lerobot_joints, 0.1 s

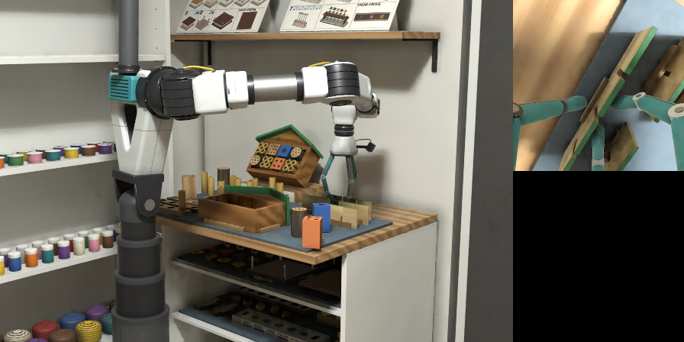R joints 99 39 -111 78 -81 75 28, 606 -183 893, 0 1 -100, -99 -17 0, 32, tips 0 -23 199, 19 11 200, -20 11 200. Torso joints 356. Base. Camera -899 -1743 1370, 59 79 -18, 80 -60 0
{"j1.pos": 99.1, "j2.pos": 38.5, "j3.pos": -110.8, "j4.pos": 78.3, "j5.pos": -81.0, "j6.pos": 75.0, "j7.pos": 27.9, "grip.pos": 18, "thumb_x.pos": 0.0, "thumb_y.pos": -22.6, "thumb_z.pos": 199.5, "index_x.pos": 19.1, "index_y.pos": 11.0, "index_z.pos": 199.6, "middle_x.pos": -19.8, "middle_y.pos": 10.9, "middle_z.pos": 199.6, "t1.pos": 355.6, "forward.pos": 0.0, "left.pos": 0.0, "turn_left.pos": 0.0}

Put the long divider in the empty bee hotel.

{"j1.pos": 97.8, "j2.pos": 38.4, "j3.pos": -111.1, "j4.pos": 78.0, "j5.pos": -81.7, "j6.pos": 73.6, "j7.pos": 27.9, "grip.pos": 13, "thumb_x.pos": 0.0, "thumb_y.pos": -17.3, "thumb_z.pos": 199.5, "index_x.pos": 15.0, "index_y.pos": 7.9, "index_z.pos": 199.6, "middle_x.pos": -14.9, "middle_y.pos": 8.9, "middle_z.pos": 199.6, "t1.pos": 356.3, "forward.pos": 0.0, "left.pos": -0.3, "turn_left.pos": 0.0}
